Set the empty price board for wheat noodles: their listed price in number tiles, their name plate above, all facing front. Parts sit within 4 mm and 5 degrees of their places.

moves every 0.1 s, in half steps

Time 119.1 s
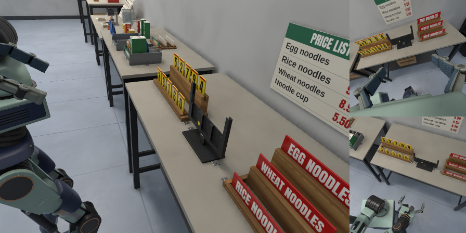C532 R435554367574560531537502407138e302513380

hold
B503497500
B512490500
B521482500
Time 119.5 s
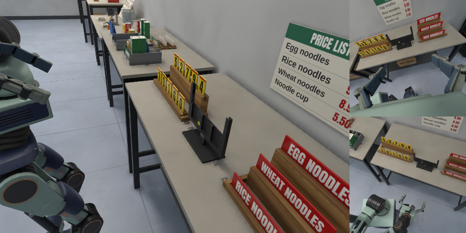C532 R438554367574560531537502407138e304513380

B527478500
B526479500
B518485500
B507494500
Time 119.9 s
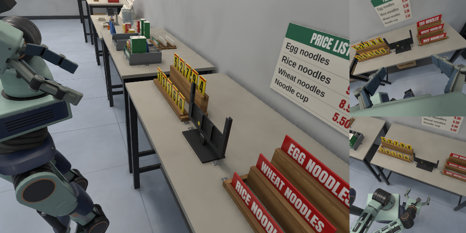C532 R452554368574560531537502407138e318513380

hold
hold
hold
hold
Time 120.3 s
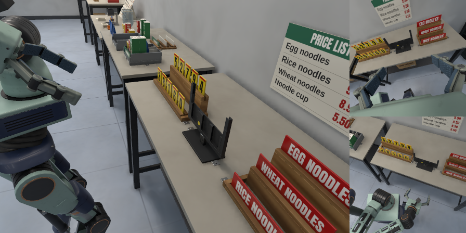C532 R451554367574560531537502407138e318513380

R502500501500500500497
R514502513500496500500
R532506524498490501493
R553512541498484501500e542478436
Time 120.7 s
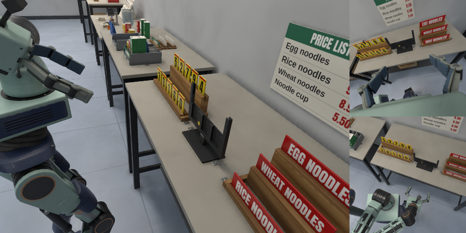C532 R455555371572560534542502409129e320511377

R568516557498480501492e558472419
R576518568498478501500e575464414
R577518574498476501491e591462412
R574520577498476501500e603464417
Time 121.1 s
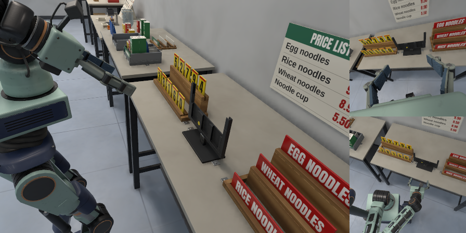C532 R472559386564562545557501418115e337503358

R573520579496474499490e615466421
R570520584496474499500e624470431
R566522585498474499489
R561522589498472501500
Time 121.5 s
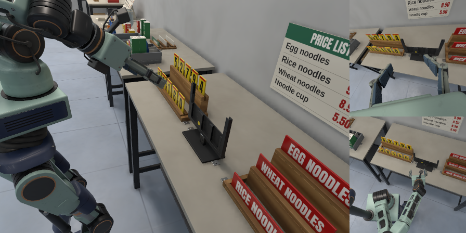C532 R487564405554563556573500431098e364497343

R553522591496470501489
R548524596496470499500e638490475
R543526600498470499488e639500485
R535526600498470501500e634502497
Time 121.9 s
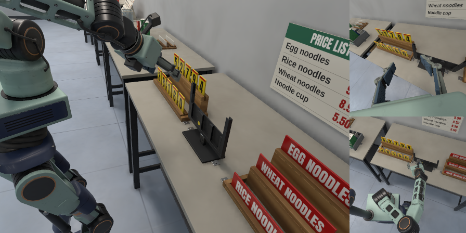C532 R497569426539565565586499450080e395494337

R527526601496470501488e630504511
R518526605496468499500
R509526605496468499489
R501526606496470501500
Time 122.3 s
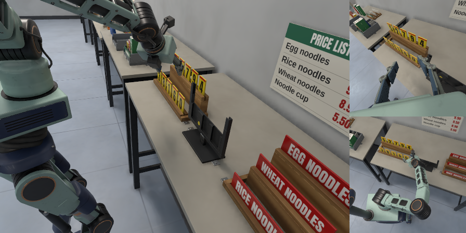C532 R500575449522567571596498472064e423495341

R495526605496470501490
R488526605498472501500e601516548
R486526604498474501491e596518554
R486526604498474499500e591516565
